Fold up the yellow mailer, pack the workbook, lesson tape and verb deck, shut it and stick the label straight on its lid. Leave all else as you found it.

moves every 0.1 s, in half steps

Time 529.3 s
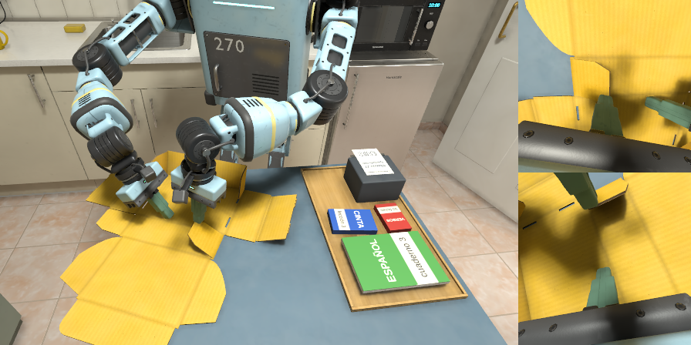C540 R449652386548587486459508409000e394588463 L470641374491599497415494552000e539584417

R477470508504504500500 L490486543507558519500
R451454508514524501500 L484492545500558520500
R429456512524544502500 L474500548494558522500
R421468514530552502500e460466519 L468506550490558521500
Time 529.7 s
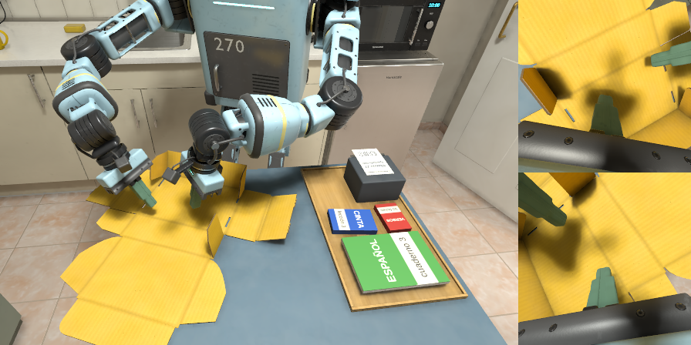C540 R437643388544589487440518422000e387583466 L466639384476597503447485584000e548587417

R419476509532554501500e469468515 L464510549488558521500
R419488505530558498500e475480516 L462512547486558521500
R419500503528558496500e481490516 L464512547486558521500
R422514500527558492500e487500513 L464510549486556521500
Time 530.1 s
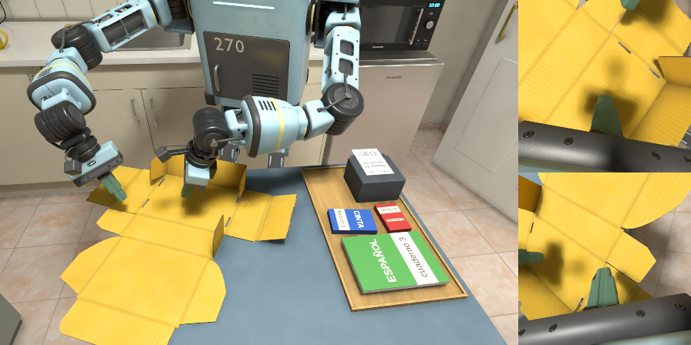C540 R420641389541591488414533460000e381578469 L458641395463593506491489599000e551592418

R420524493525560492500 L466514547486552521500
R422532492523560490500 L475530534491538515500
R423530490519558490500 L486544519495522508500
R439526491515546493500 L493548507
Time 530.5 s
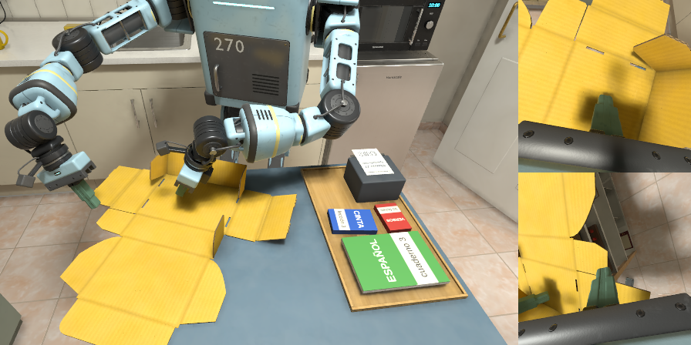C540 R403647388542590484410543507000e380580471 L453648401456589511516496599000e550597421

R456518494512534495500 L498544502500502502500
R478510496506518497500 L502526500
hold
hold
